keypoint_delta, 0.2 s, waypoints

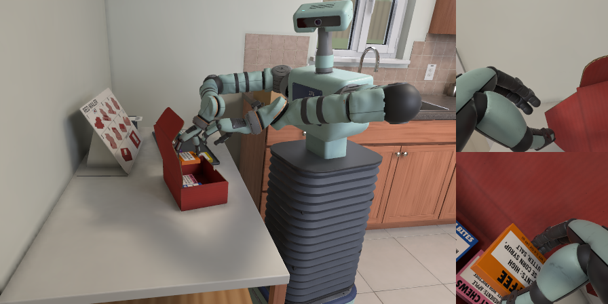R -126 445 1088, 0 100 1, -92 0 -39, 63, tips 13 3 105, 18 77 106, 3 78 105. L -33 302 863, -59 75 30, 75 37 55, 30, tips 13 -18 104, 17 -61 105, 3 -61 105. Base. Camera 1359, 2 36 93, 100 -5 0

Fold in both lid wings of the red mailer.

R500500499486501493513500504t501517500i499489501m500495500 L500501498499498501506502506t500500500i500500500m500500500 B500500500
